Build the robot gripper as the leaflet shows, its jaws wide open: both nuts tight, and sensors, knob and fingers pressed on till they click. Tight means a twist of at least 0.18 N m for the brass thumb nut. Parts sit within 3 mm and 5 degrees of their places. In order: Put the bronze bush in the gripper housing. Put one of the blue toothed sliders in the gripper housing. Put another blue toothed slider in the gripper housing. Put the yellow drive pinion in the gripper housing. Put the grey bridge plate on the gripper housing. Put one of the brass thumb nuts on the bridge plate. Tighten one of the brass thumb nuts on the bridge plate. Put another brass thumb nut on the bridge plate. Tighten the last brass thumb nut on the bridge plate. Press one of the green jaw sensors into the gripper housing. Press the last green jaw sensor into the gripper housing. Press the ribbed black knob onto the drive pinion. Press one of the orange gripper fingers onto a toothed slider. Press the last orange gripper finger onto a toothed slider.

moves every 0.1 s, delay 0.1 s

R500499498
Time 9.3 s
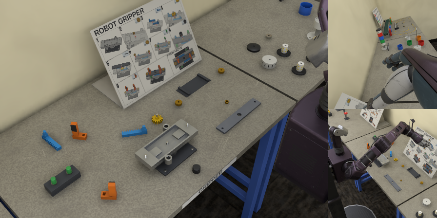C545 R543663567452555569584507553081t513490603i518589604m503590605r489590602l476588586e607634502

Rm500499500
Ri498500500m500484499r500491501l500498501
Ri496500500m500463488r500464495l502480506
Ri496500500m501453468r502447473l505455497
Ri497500500m502466463r502458456l506449473
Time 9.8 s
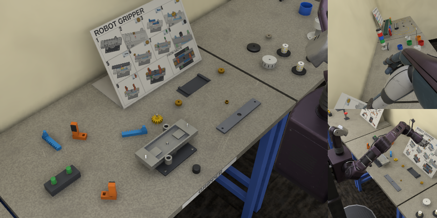C545 R543663567452555569584507553072t513490603i515589604m503561598r489564601l478574591e607634502

Rr502481463l503469461
Rl501491472
Rm500499495l500500487
Rm500500496r500501496l501500495
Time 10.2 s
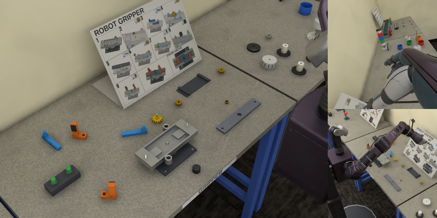C545 R543663567452555569584507553061t513489603i513589604m505536566r491533559l482532554e607634502

R499501498r500501497
R496508497496498501500r500500499
R490520493491494502500r500500499
R484534488484490504500
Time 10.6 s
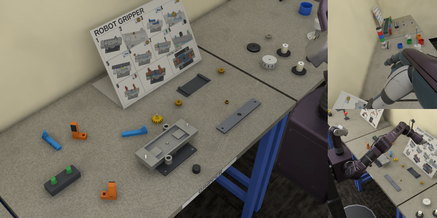C545 R542666566450558564583511555061t513489603i513589604m505537563r492533556l482532550e607635504

R478546481477487506500e503513514
R473554472471484509500e505517517
R468557461466481512500e507522520
R465554449461479517500e511528524
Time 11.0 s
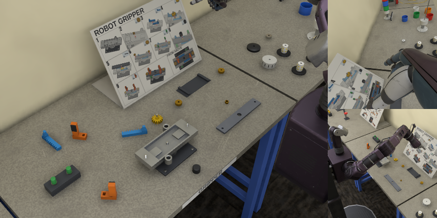C545 R533684557436568535571535561061t513489603i513589604m505537563r492534555l482532550e608639508

R465544441458479523500e514532526
R466529437456480529500e518536526
R469510438455484534500e521540526
R474489446454490539500e524544524
